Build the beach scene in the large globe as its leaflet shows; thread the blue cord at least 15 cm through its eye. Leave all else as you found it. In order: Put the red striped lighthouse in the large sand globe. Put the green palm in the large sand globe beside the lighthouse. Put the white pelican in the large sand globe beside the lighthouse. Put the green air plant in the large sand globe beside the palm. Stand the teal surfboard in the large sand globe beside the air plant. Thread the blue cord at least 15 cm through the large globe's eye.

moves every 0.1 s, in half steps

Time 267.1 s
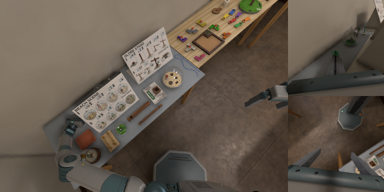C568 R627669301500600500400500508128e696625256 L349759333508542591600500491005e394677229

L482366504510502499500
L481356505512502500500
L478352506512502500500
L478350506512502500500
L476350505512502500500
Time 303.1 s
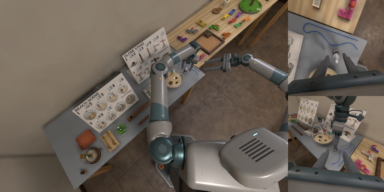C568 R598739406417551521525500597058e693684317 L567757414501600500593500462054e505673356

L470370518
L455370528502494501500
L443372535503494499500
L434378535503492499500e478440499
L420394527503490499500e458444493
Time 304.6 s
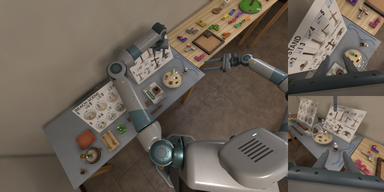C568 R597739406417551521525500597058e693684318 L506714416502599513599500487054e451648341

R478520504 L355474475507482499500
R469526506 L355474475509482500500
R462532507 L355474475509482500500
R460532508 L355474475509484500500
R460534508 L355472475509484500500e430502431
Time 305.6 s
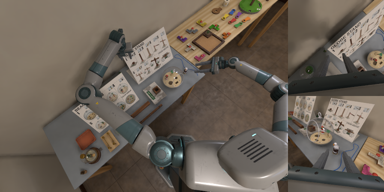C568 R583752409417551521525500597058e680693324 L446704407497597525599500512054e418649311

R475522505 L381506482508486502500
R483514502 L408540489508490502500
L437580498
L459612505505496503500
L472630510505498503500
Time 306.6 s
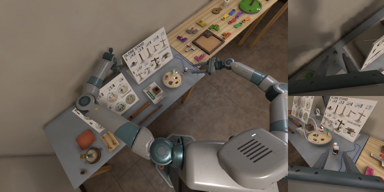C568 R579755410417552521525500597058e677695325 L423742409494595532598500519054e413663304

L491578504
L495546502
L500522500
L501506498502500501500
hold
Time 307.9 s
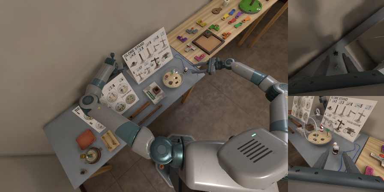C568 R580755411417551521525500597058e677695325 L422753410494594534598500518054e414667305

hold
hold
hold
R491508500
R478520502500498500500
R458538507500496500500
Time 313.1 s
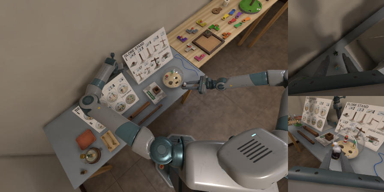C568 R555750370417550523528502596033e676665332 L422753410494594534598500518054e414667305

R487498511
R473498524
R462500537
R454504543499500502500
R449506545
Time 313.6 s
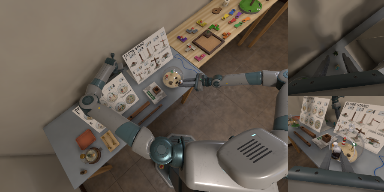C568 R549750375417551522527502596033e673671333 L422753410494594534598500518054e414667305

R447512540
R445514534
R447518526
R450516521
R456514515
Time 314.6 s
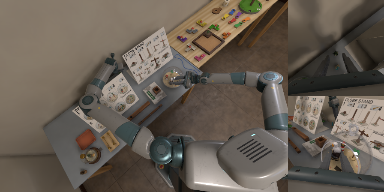C568 R532756384416550522527503596033e658684337 L422753410494594534598500518054e414667305

hold
hold
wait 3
R500500496
R502504496498498499500
R502508496
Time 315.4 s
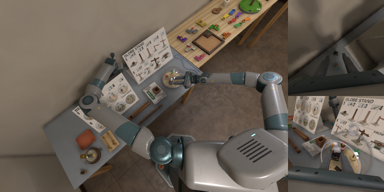C568 R532757384416550522527503596033e658685337 L422753410494594534598500518054e414667305

R502508496
R502510496
R502510496
R500510496
R502510496
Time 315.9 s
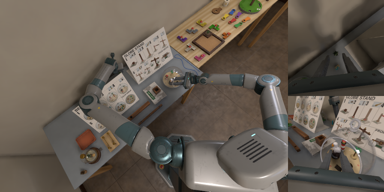C568 R532759384416551521526504596033e658689336 L422753410494594534598500518054e414667305

R501506498
hold
hold
hold
R502500496501500498510
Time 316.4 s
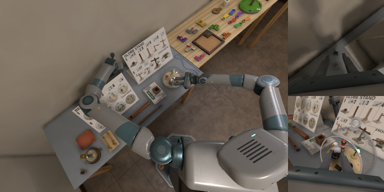C568 R532760384416550521526503596035e658691336 L422753410494594534598500518054e414667305

hold
hold
hold
R503494495
R507492495
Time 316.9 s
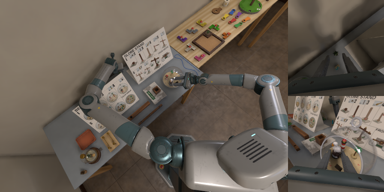C568 R532760384417551521526503596043e658689336 L422753410494594534598500518054e414667305

R515484492
R526474489
R538466484
R547462480
R555462473
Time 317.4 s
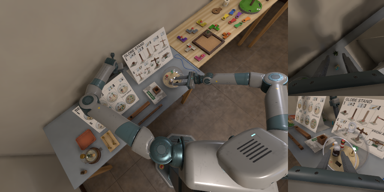C568 R538755382417551522527503596043e663683336 L422753410494594534598500518054e414667305

R565462464
R569466455
R569470446
R561478446
R545484454
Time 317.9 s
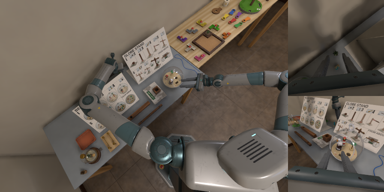C568 R552749374417551522527503596043e675671332 L422753410494594534598500518054e414667305

R528490465
R514494478
hold
hold
hold
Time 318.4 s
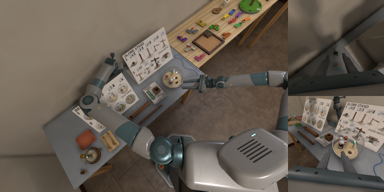C568 R554749371417551521526503596043e677668331 L422753410494594534598500518054e414667305

hold
hold
hold
R498498495
hold
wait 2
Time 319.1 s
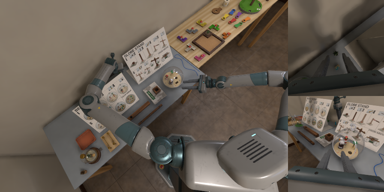C568 R554749371417551521526503596043e677667331 L422753410494594534598500518054e414667305

L499506502
L498516508
L496532516
R499498497 L496542520
L496546520
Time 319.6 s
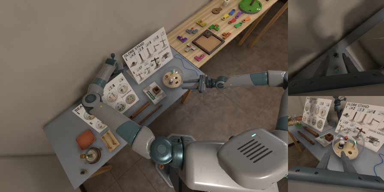C568 R554749371417551521526503596043e677667331 L421759413494594533598500518054e416669308

L498540517
L499530511
L499520506
hold
hold
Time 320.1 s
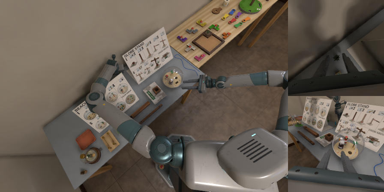C568 R554749371417551521526503596043e677667331 L420765415494594533598500518054e418673312

L503500499
hold
L503498499500500500460
L501496498500500500460
L502496496500500500460
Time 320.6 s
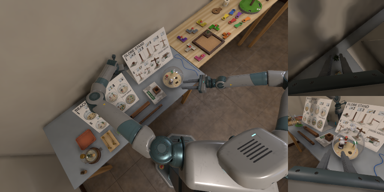C568 R554749371417551521526503596043e677667331 L420765415494594533598500518030e418673312

L502496496500500500490
L502496496500500500490
L501496498502500501490
hold
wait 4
R505494491 L503488495
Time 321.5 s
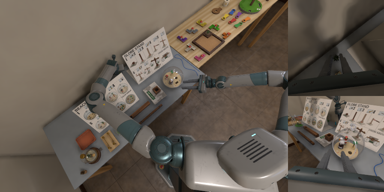C568 R554749371417551521526503596043e677667331 L420765415494594534598500518030e418673312

R511492488500498500500 L505478491e499486502
R521486482500496500500 L507454483497498501500
R531482476501494498511 L511428474
R541480474 L518400466497496501500
R547482475502498496500 L523380460496494498500
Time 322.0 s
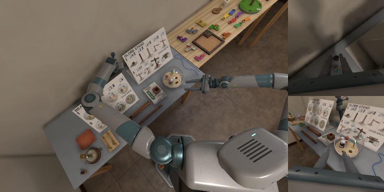C568 R559746367417552519524503597054e684670327 L422753412493594533598500520030e415668308

R558488485501504494500 L525368454496492498500
R568494496498510490500 L527362453495490497500
R576500502497514489500e505440498 L527360453494490499500e486454475
R583504506496518486500e494400499 L527360453494490499500e491454479
R588508509496520486500e487400500 L531362455496492500500
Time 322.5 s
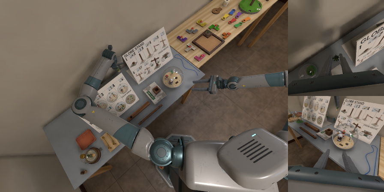C568 R573746367422557525531502595054e688657324 L427725403492595530597500526030e411659300

R591506512495520484500e479400500 L536370458496492500500
R588506513494522486500e484416496 L555396470496492498500
R583504515494522486500e497440489 L575426483496490498500
R568504516497524489500e504466488 L591460499498492499500
R552504517496524491500e511484488 L596488508499494502500
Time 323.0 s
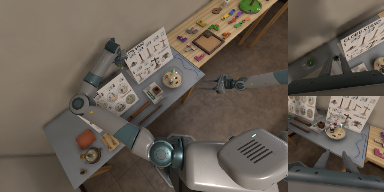C568 R590747370432565534546502589054e687640322 L440709399491596528595500532030e411653301

R542502518498526492500e509494491 L596504515500494500500
R538502523498532492500e505496496 L608512519500494500500
R539502525498536492500e498494499 L624516523503492499500
R540502528498540492500e491492504 L637518523
R541504529497540494500e487490507 L643520524502492501500
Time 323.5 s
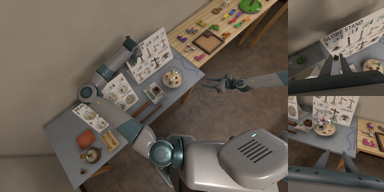C568 R597748376445569547565501576054e688639321 L463712403489595528593500536030e420651313

R533502522497534494500e484492509 L645520525502492501500
R526502516498526495500e486494509 L644520527502492501500
R516500508497516496500 L644520527503492499500
L645520525503492499500
L645520525503492499500
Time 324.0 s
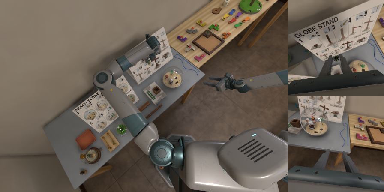C568 R601748379454571553576500565054e686637322 L492717409487595528591500542030e436650331

L645518525504492500500e611498580
L644518527504492502500
L645520525504492502500
L642520526502492501500
L642520526503492499500
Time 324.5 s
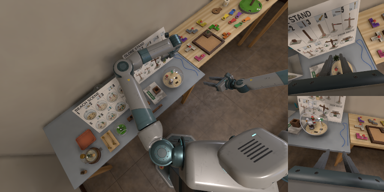C568 R601748379454571553576500565054e685637322 L522721415484594529588501547030e460651346

L642520526503494499500
L643520524504494500500e645512548
L642522524504492502500
L636526521504492500500
L620544505503492499500
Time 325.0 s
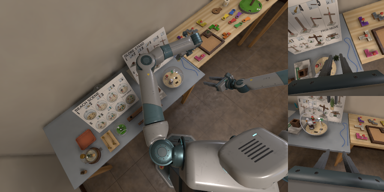C568 R601748379454571553576500565054e685636322 L548726420482594529586501552030e488653355

L599564489503494499500
L575588470503494499500
L559606454501494498500
L548618444500494500500e545568501
L545620442500494500500
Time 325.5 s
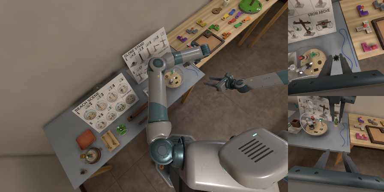C568 R602748379454571553576500565054e685636322 L565746413480594529583500556030e502664356

L537610447
L531596455499496497500
L519572469
L510550481
L503530490500500500500
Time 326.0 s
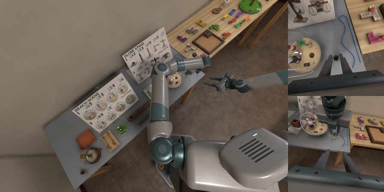C568 R602748379454571553576500565054e685636322 L570763406481594528582500558030e508675356

L500518496
hold
hold
hold
hold
L498498499500498500500
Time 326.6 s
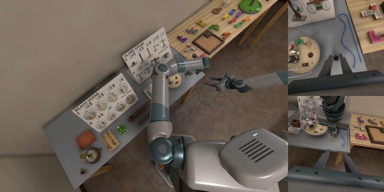C568 R602748379454571553576500565054e685637322 L571765406480594528582500558030e508677356

hold
R496498500
hold
hold
hold
hold
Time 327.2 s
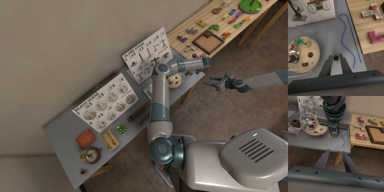C568 R601748379454571553576500565054e685637322 L571765406480594528581500558030e509677356

L497498496500500500520
hold
hold
hold
L499492497
L500480496
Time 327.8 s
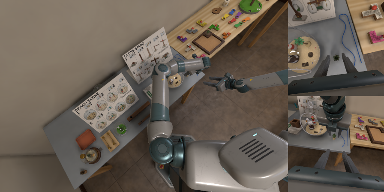C568 R601748379454571553576500565054e685637322 L571765406480594527581500558050e509677356

L502458496
L500432500500498500500
L494406511500496500500e502446505
L486388526500490500500e498434504
L477380542500486500500
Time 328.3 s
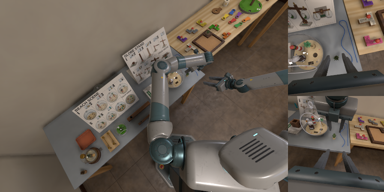C568 R601748379454571553576500565054e685636323 L570751408479594527580500560050e508669356

L470378552498484499500
L454386548498480499500
L433402532497478496500
L405426513497474496500
L381448493496470495500e412470494
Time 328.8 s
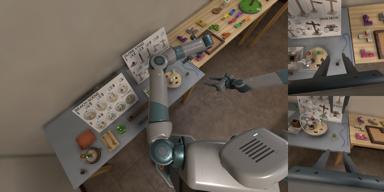C568 R601748379454571553576500565054e685637322 L560730416477595523571500571050e502658356

L364464482496468495500
L358472474496466495500
R496498500 L357476471495466493500
R490500506502502501500 L357474471495466493500
R476502515e487520516 L356476473495466493500e386492466
